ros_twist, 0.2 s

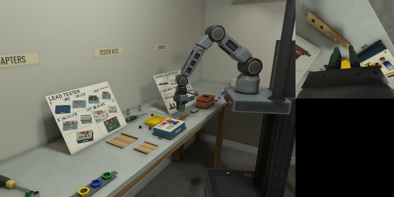R 481 110 81, 0 0 -100, -45 89 0, 24. Base. Camera 479 1469 540, 15 -95 -28, -99 -16 -1

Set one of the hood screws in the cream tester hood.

twist: {linear: {x: -0.019, y: -0.064, z: -0.011}, angular: {x: -0.03, y: -0.02, z: 1.11}}
gripper: {position: 0.024}
cmd_vel: {linear: {x: 0.000, y: 0.000}, angular: {z: 0.00}}
